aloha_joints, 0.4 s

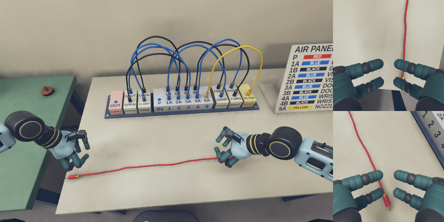R joints -4 74 -31 127 69 -39 54, 369 -188 74, 29 53 -80, 94 -31 13, 16, tips 19 -16 109, 19 16 109, -19 16 109, -19 -17 109. L joints -9 81 -18 122 83 -62 41, 339 291 73, 1 -31 -95, -98 -19 5, 16, tips 19 16 109, 19 -16 109, -19 -16 109, -19 17 109. Torso joints 754. Base. Head 0 54. Camera 125 0 644, 58 0 -81, 0 -100 0
[-0.161, 1.415, -0.316, 2.123, 1.449, -1.078, 0.715, 0.14, 0.019, 0.016, 0.109, 0.019, -0.016, 0.109, -0.019, -0.016, 0.109, -0.019, 0.017, 0.109, -0.070, 1.288, -0.543, 2.216, 1.206, -0.681, 0.937, 0.14, 0.019, -0.016, 0.109, 0.019, 0.016, 0.109, -0.019, 0.016, 0.109, -0.019, -0.017, 0.109, 0.754, 0.000, 0.000, 0.000, 0.001, 0.949]

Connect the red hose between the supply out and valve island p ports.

[-0.221, 1.494, -0.372, 2.273, 1.183, -1.110, 0.967, 0.14, 0.019, 0.016, 0.109, 0.019, -0.015, 0.109, -0.019, -0.016, 0.109, -0.019, 0.017, 0.109, 0.120, 1.125, -0.663, 2.252, 0.924, -1.165, 1.016, 0.14, 0.019, -0.016, 0.109, 0.019, 0.016, 0.109, -0.019, 0.016, 0.109, -0.019, -0.017, 0.109, 0.754, 0.000, 0.000, 0.000, 0.000, 0.949]
